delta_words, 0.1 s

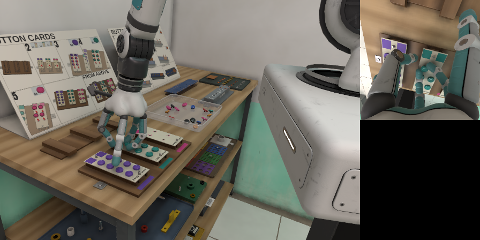R -127 351 611, -13 99 -5, 91 14 38, 30, tips 0 -21 145, 103 -34 137, 16 17 146, -16 18 146, -104 -34 136. Base. Camera 393, 3 41 91, 100 -8 0

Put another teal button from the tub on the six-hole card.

R left 2 near 2 open 3t500494501i508497494m500504500r500504500l493497494
